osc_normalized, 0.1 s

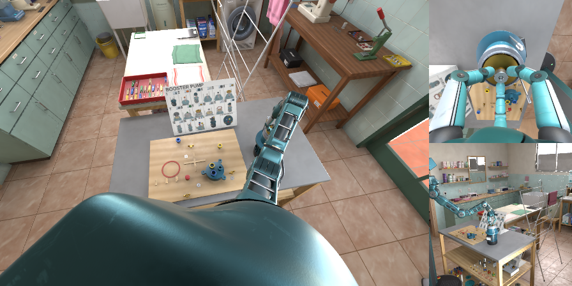R 650 70 245, 0 0 -100, -96 -28 0, 28, tips 0 -21 151, 19 11 152, -20 12 152. Base. Head 34 57. Camera 88 39 866, 45 31 -84, 56 -83 0

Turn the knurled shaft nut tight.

[-0.001, 0.002, 0.005, 0.000, 0.000, 0.000, 0.61, 0.000, 0.000, 0.000, 0.006, 0.007, 0.000, 0.000, 0.000, 0.000, 0.000, 0.000, 0.000, 0.000, 0.000]
